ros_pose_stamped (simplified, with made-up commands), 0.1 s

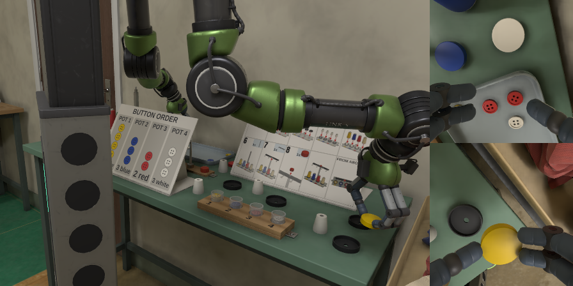R 402 -363 93, 0 -4 -100, -17 -98 4, 33, tips 0 -26 129, 12 24 131, -12 24 130. L 348 588 59, -4 -1 -100, 100 -1 -4, 48, tips 0 33 130, 12 -32 131, -12 -32 131. Base. Camera -186 -779 429, 45 85 -27, 89 -46 3
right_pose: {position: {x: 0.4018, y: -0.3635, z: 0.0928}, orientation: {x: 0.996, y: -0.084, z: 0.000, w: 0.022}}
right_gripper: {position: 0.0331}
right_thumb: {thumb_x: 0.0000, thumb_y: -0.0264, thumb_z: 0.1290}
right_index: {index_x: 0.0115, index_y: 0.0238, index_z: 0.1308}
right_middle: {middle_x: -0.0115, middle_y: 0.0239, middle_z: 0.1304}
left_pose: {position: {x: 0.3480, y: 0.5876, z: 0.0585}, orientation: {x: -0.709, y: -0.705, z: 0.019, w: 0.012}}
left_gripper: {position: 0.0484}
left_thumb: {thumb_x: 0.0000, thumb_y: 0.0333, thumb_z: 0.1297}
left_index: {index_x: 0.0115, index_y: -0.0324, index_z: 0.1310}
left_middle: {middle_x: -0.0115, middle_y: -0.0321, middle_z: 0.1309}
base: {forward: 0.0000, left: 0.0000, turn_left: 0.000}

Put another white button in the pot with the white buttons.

right_pose: {position: {x: 0.4018, y: -0.3635, z: 0.0928}, orientation: {x: 0.996, y: -0.084, z: -0.001, w: 0.022}}
right_gripper: {position: 0.0180}
right_thumb: {thumb_x: 0.0000, thumb_y: -0.0220, thumb_z: 0.1277}
right_index: {index_x: 0.0115, index_y: 0.0193, index_z: 0.1290}
right_middle: {middle_x: -0.0115, middle_y: 0.0188, middle_z: 0.1277}
left_pose: {position: {x: 0.3390, y: 0.6414, z: 0.0496}, orientation: {x: -0.677, y: -0.735, z: 0.018, w: 0.015}}
left_gripper: {position: 0.0485}
left_thumb: {thumb_x: 0.0000, thumb_y: 0.0331, thumb_z: 0.1294}
left_index: {index_x: 0.0115, index_y: -0.0324, index_z: 0.1309}
left_middle: {middle_x: -0.0115, middle_y: -0.0325, middle_z: 0.1308}
base: {forward: 0.0001, left: 0.0000, turn_left: 0.000}
